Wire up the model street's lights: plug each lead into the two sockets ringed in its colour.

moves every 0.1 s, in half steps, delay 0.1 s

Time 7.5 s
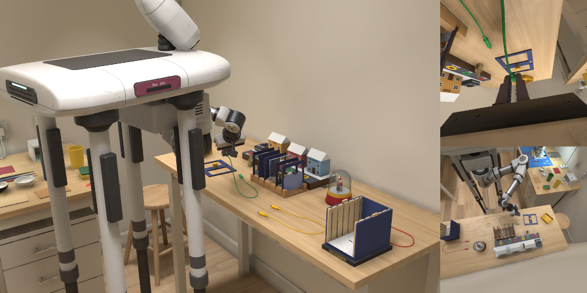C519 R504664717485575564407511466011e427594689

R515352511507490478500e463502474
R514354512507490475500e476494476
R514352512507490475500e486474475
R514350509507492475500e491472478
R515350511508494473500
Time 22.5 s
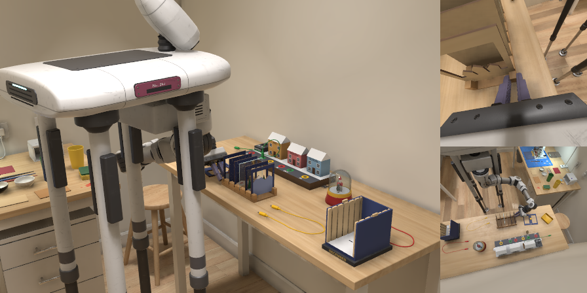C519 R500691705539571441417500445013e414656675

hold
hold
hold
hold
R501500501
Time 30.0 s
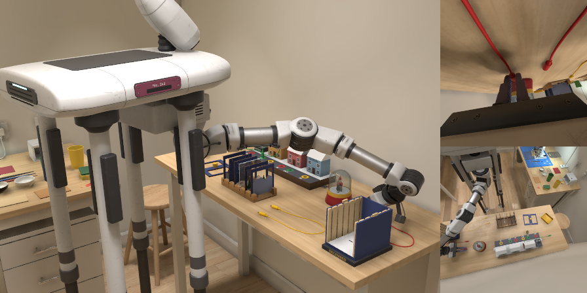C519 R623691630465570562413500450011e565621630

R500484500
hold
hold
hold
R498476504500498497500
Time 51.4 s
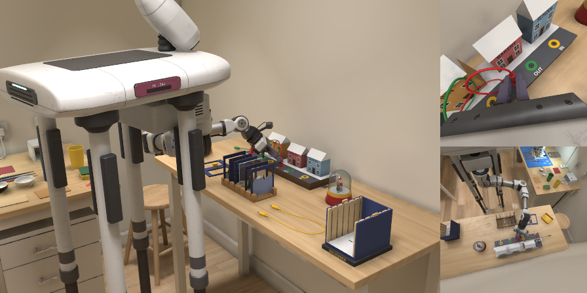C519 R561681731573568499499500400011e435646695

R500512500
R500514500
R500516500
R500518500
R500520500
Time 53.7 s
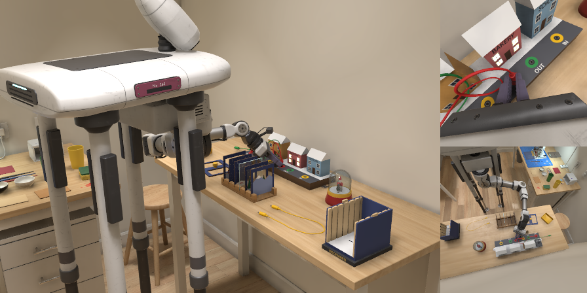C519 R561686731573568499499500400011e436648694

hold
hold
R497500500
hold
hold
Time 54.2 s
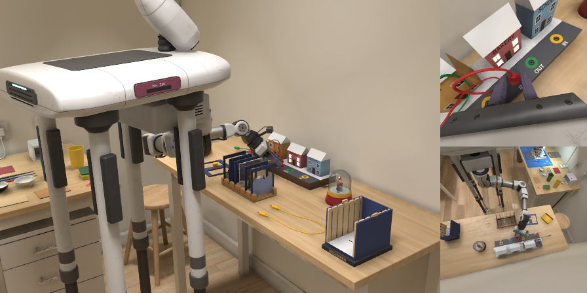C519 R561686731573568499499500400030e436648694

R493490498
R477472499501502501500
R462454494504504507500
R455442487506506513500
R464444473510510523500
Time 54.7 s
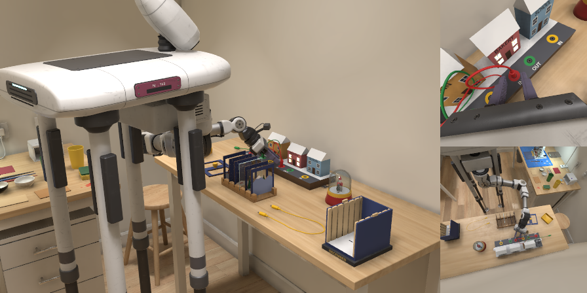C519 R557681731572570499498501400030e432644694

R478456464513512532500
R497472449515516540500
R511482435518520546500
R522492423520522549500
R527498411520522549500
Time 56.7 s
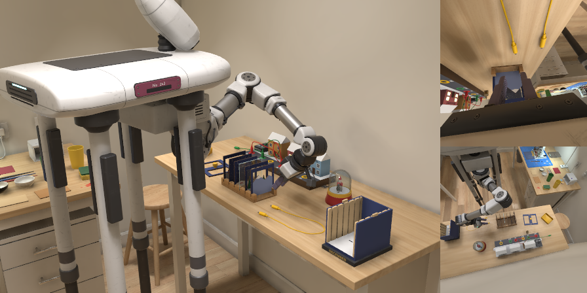C519 R548676647455577545430502429030e526594688

R497514497
R500504500500500500500
R500500500
hold
R500510500
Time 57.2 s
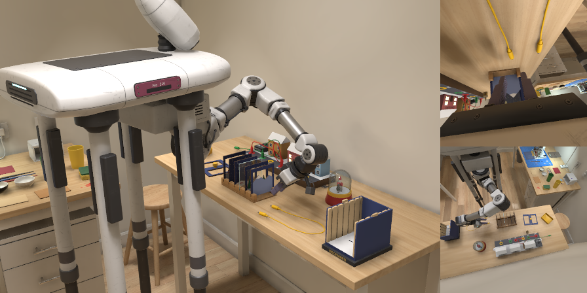C519 R548679645453576546429500429030e529597686

R497528500
R497542500500498500500
R497548500
R497546500
R497542503
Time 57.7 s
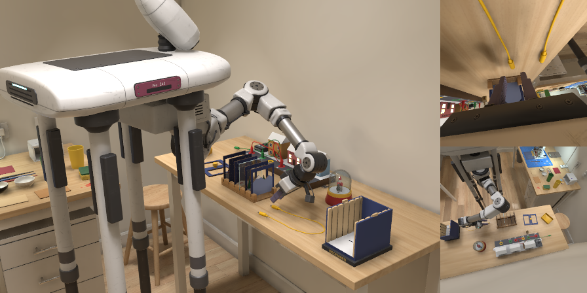C519 R547688646453575546430500428030e531602687

R497536503
R499528501
R500516500
R500506500
hold
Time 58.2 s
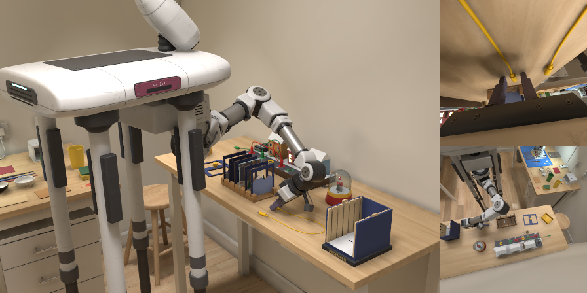C519 R547695646453575546430500428030e532607686

R500502500500500500470
hold
hold
hold
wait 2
R497500497
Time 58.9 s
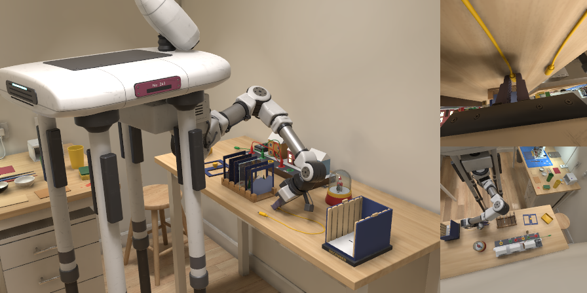C519 R547695646453575546430501428011e533607686

R497488497
R499474499
R499464501
R500464503
R501476501
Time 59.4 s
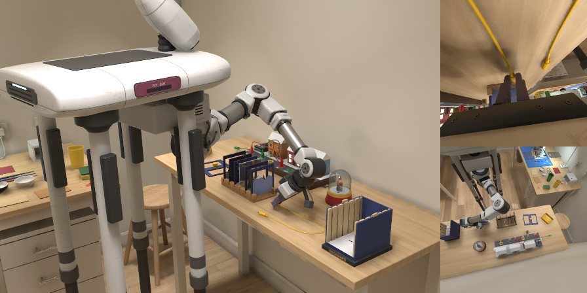C519 R546690646453576546430500428011e531604687

hold
hold
hold
R503488503500498497500
R507478510502494493500
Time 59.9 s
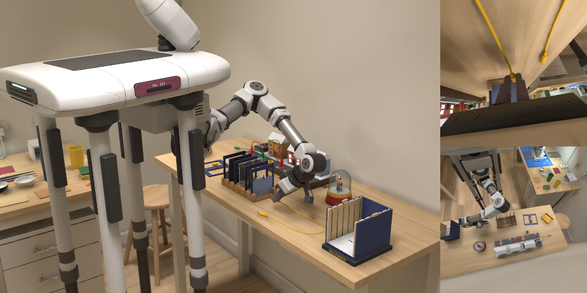C519 R547687646453575546430500428011e530602687

R513480523502486485500
R521492535504480478500
R532504547504472466500
R536508554506468459500
R534502555508464455500
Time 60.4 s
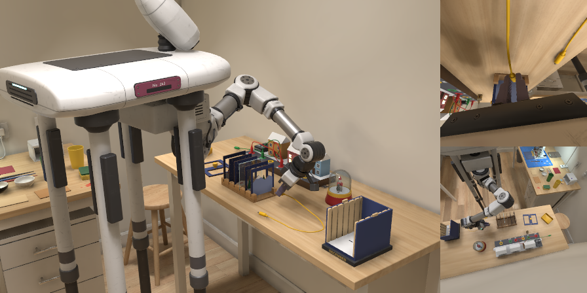C519 R552684654461583541445515418011e522597691

R532492552509462454500e435482527
R527484548508462452500e428502533
R523478546508462452500e425516536
R520478546508460452500e426508529
R519480548509460454500e434498520
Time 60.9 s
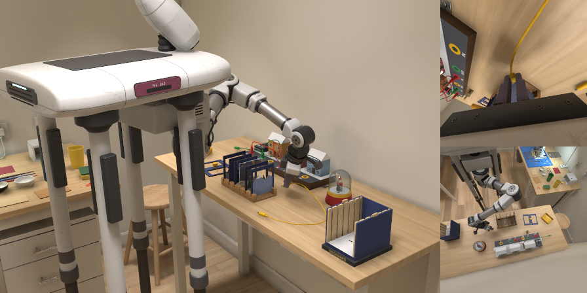C519 R559681668485591538487536408011e505596699

R519480553509462454500e434492514
R519480556509462454500
R517480560509462454500
R518480559506462454500
R523482558506464454500
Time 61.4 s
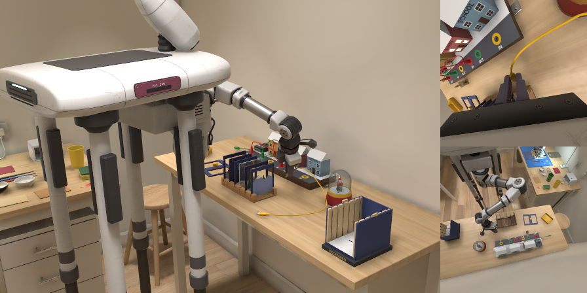C519 R564676682509590544534538414011e488595703

R526486555509462454500
R529490552509462454500
R529494549509462454500
R525498548509462454500
R518502546508462455500
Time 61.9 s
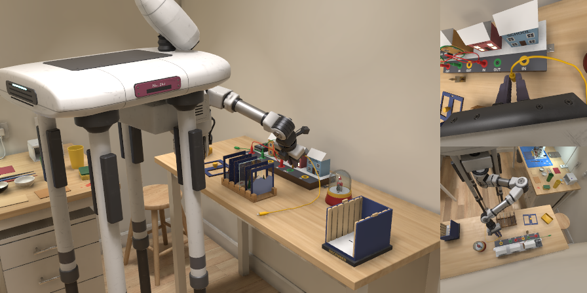C519 R570673696527578556573521435011e479600705

R514508539507468461500e495526507
R511516530506476471500e504520504
R515524516504484480500
R514528506502490487500
R510520499
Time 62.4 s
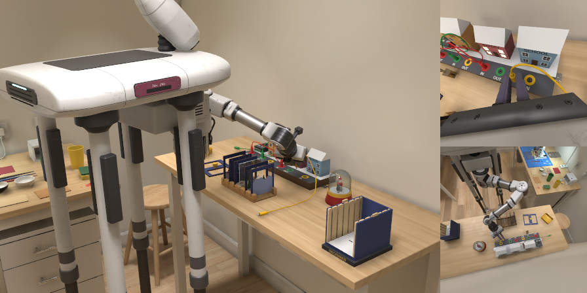C519 R574676704533567566589501454011e479608707

R504508499
hold
hold
hold
R513504494
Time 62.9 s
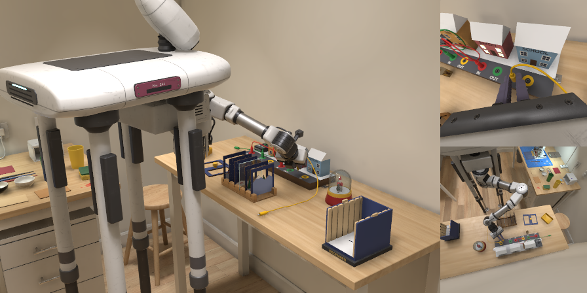C519 R575678704534566567589500455011e481610707

R526508487
R529510484
R525510486
R517508489
R512508495
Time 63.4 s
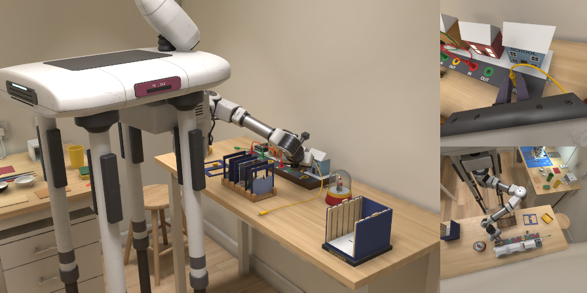C519 R581680701534566567589500455011e487613707

R506508497
R501510499
R500512500
R500514500
R500516500
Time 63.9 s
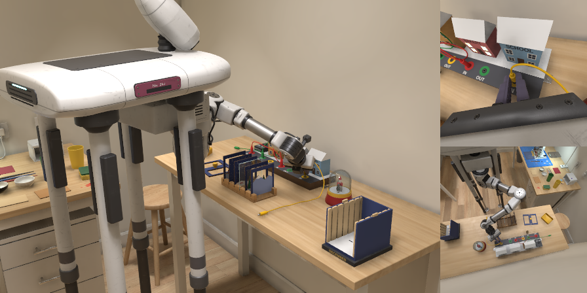C519 R582683700534566567589500455011e490615707

R500520500
R499526499
R500530500e507510499
R500528500
hold
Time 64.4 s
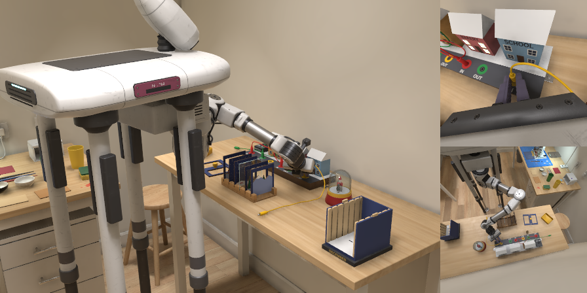C519 R582685700535564568589499455011e491617707

hold
R500516500
R499510499
R499504499
R499500499
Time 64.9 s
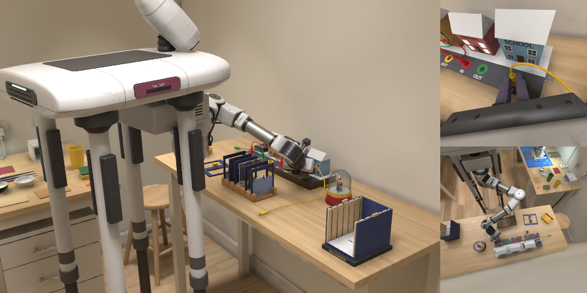C519 R582685700534565568589500455011e491616706

R499498499
hold
hold
R499498499499500501519
hold
hold
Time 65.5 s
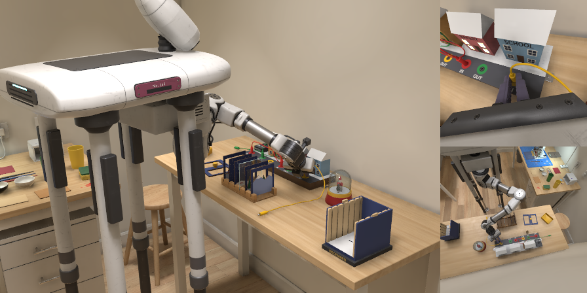C519 R582685700534566567589500455011e490616707

hold
hold
hold
R496492493
R488474478499500501500
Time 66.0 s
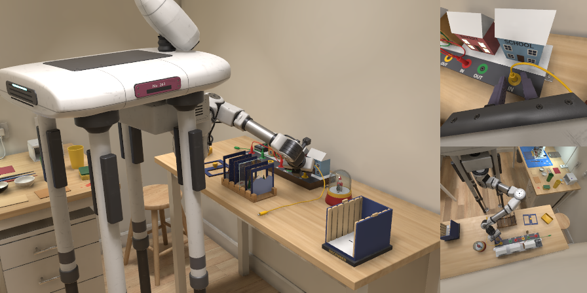C519 R582685700534567567589500455030e490616707

R479458457494502508500
R470446435485506516500
R467448425476510524500
R467458422467514532500
R468472423463516539500
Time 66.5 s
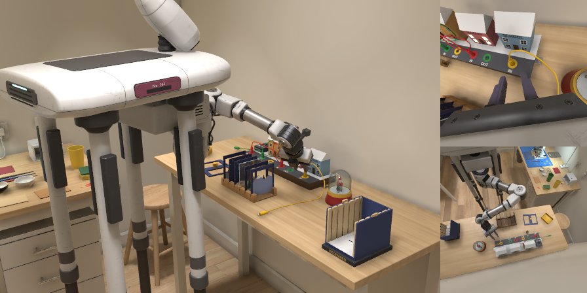C519 R575674686528578556587505450030e489609706

R471484426460518542500
R471492432457518542500
R468498435456518543500
R462500437458518543500
R453504437460516542500
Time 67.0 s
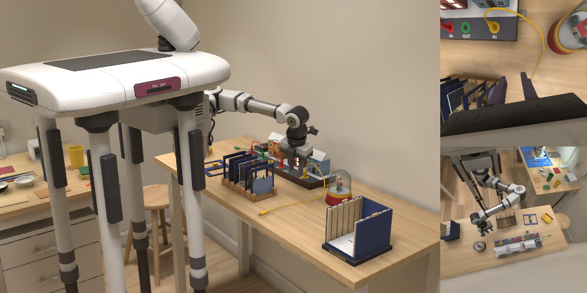C519 R567671667501598521574514434030e491608705

R442508436460516539500
R432512437460516539500
R429514437463516539500e510510499
R435516438463516539500e513510499
R442510439461516541500e521510497
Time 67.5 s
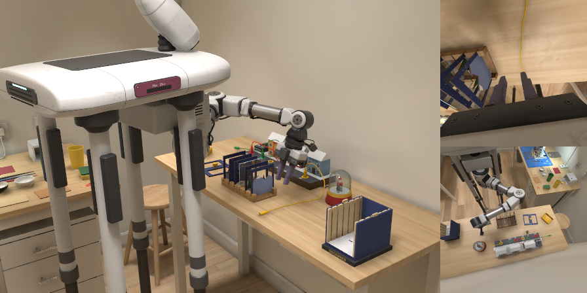C519 R551673651467594490558512419030e494614706

R445500442460516539500e523508495
R450496451466514534500e524514494
R457502458473510527500e514528498
R467516470481506520500
R480528481490504512500
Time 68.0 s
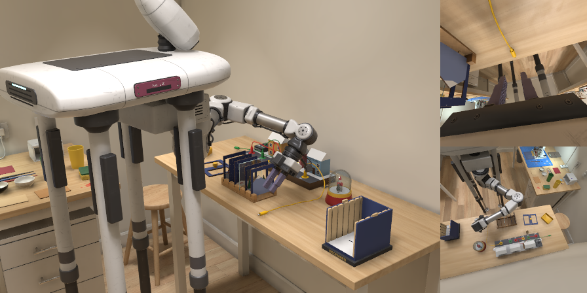C519 R538675638440574470546501411030e499617705

R489526491494502505500
R494516497
R500504500500500500500
R500500500
hold
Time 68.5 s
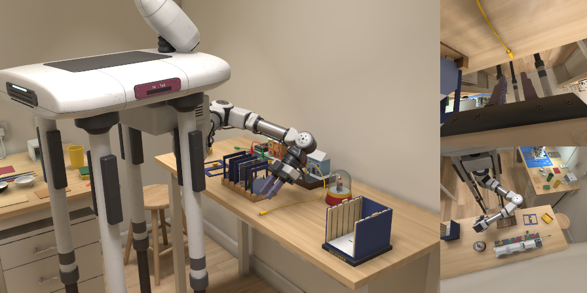C519 R536679636437571468544500410030e500622705

R499510499
R494528497
R492544494
R492548494500498500500
R492546494
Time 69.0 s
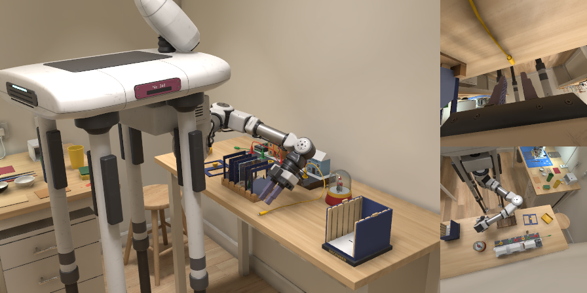C519 R535685635437571468544500410030e500625705

R493542495
R494534497
R499526499
R500516500
hold
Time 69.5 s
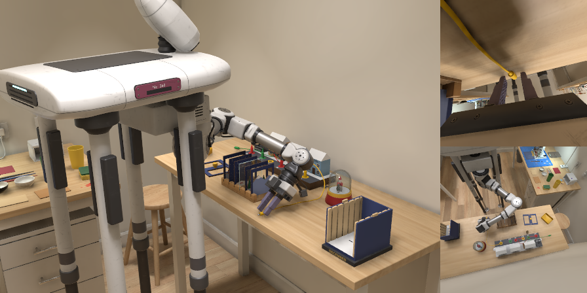C519 R534694635437571468545500411030e500630705

hold
R500500500500500500470
hold
hold
hold
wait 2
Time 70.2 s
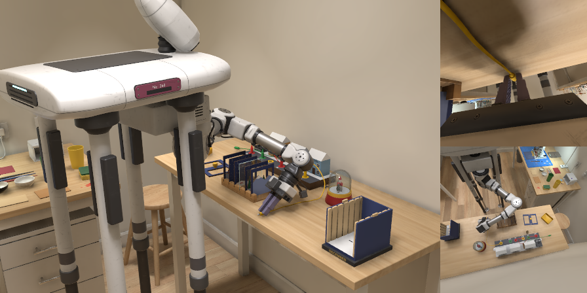C519 R534694635437571468545500411012e500630704

R500498500
R500486500
R500474500
R499466501
R500466500
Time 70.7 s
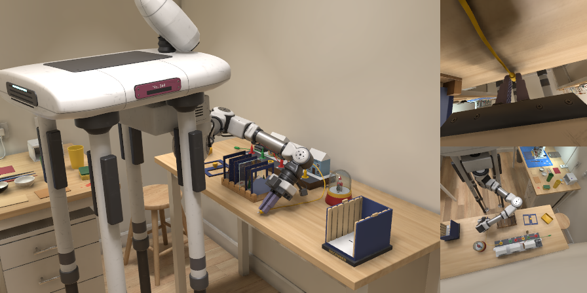C519 R534692635437571468545500411011e500629705

R500476500
hold
hold
hold
R504478504500500497500
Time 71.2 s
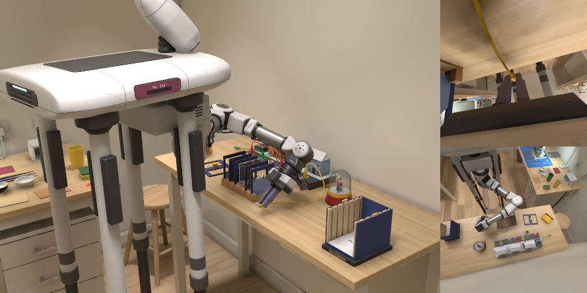C519 R534687635437571468545500411011e499626705

R509454510503500494500
R522430524506502486500e483456505
R531414537508502479500
R537406550510502475500e470414500
R540406558511504471500e465396494
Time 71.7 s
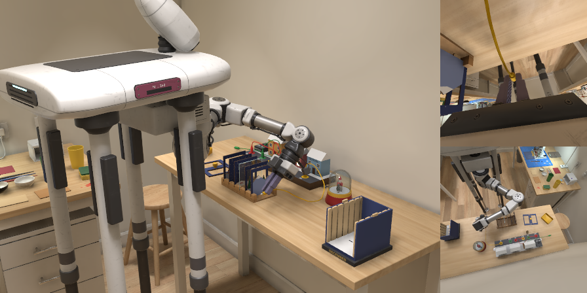C519 R538674639444577471544499410011e496618706

R539410564511504468500e459410491
R538416568511504468500
R535420577511502468500
R530422584514502468500
R526428590514504468500
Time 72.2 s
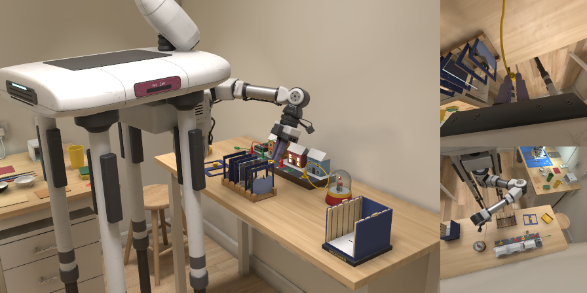C519 R548651656467592481541496409011e484598704

R523438593513504467500
R518452600513504467500
R512464603513504467500
R505484598511504468500
R499506591511502471500
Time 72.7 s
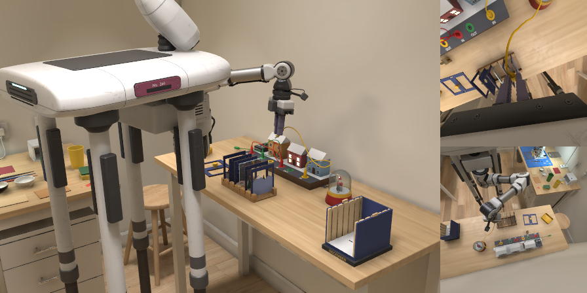C519 R553636681495600493537496407011e469595703

R493532587513502469500
R487552587513504467500
R483566586513504467500
R482574584513504467500
R482576584513502467500
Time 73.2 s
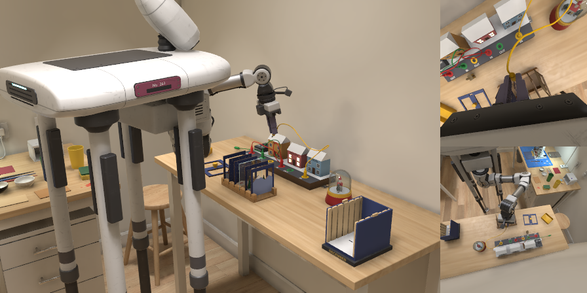C519 R550644704523597504533496406011e449610703

R482576587513502467500
R483572591513504467500
R483566594513504467500
R486560597513502467500
R487554596511502468500
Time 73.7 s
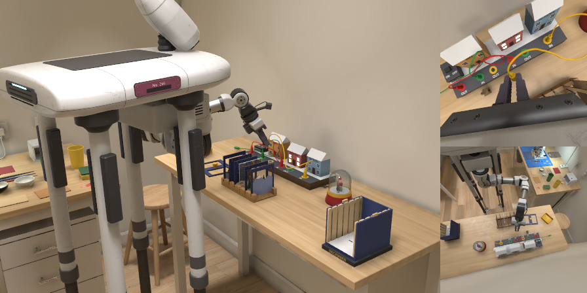C519 R545663728550586513528498404011e432635695

R493550585510502472500
R500544568510502478500
R507540543506502486500
R512534522503500492500
R510520508
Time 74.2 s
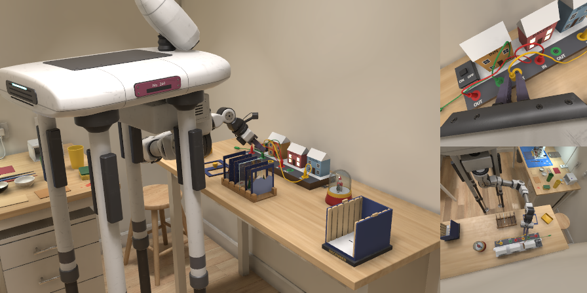C519 R544676747568571518526500403011e429652689

hold
hold
hold
R510506496e510510502
R522510494
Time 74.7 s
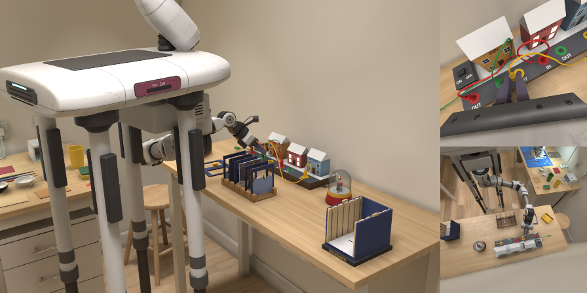C519 R545678748569570519527500404011e430654689

R526512493
R522510494
R516510496
R509510498
R504510499
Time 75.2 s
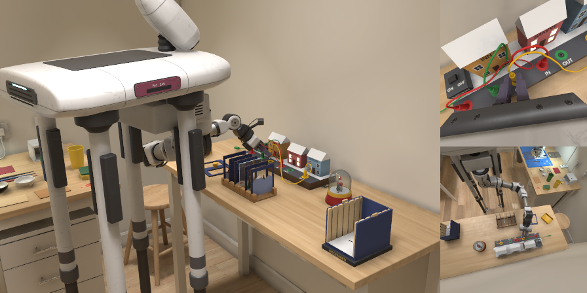C519 R550681747569570519527500404011e433656690

R501508499
R500510500
R500514500
R500518500
R500520500
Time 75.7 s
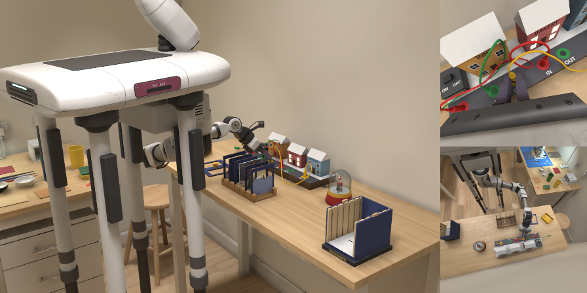C519 R551684747569570519527500404011e434658689

R500526500
R500530500
R500528500
R500526500
hold
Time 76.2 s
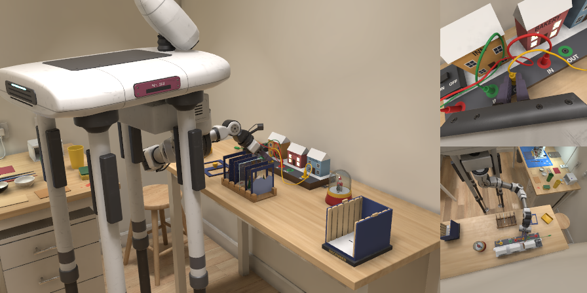C519 R551686747570568520527500404011e434660688

hold
R500514500
R499510499
R499504499
R499500499
R499498499
hold
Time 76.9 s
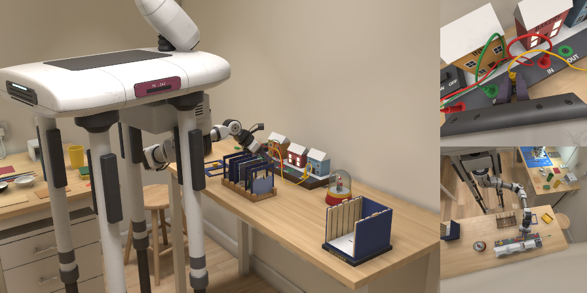C519 R551686747569570519527500404011e434659689

hold
R500500500500500500500
hold
hold
hold
R500500500500500500523
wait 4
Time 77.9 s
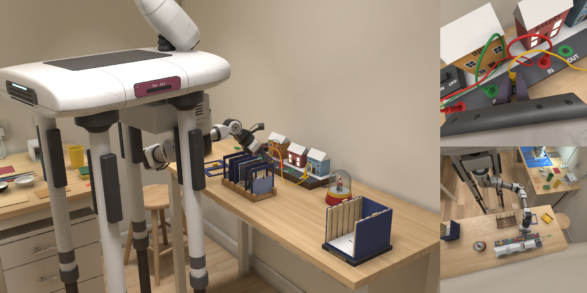C519 R551686747569570519527500404016e434659689

hold
hold
hold
R493494498
R480476493499502501500
R465456491501504504500
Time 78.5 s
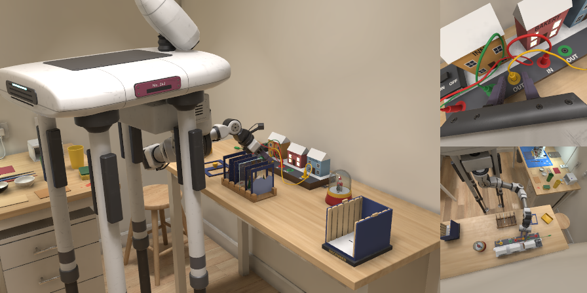C519 R550685746569570519527500404034e433659689

R451440488505508509500
R448436488508514515500
R457446491512520522500
R467462500517526528500
R474476516520530533500
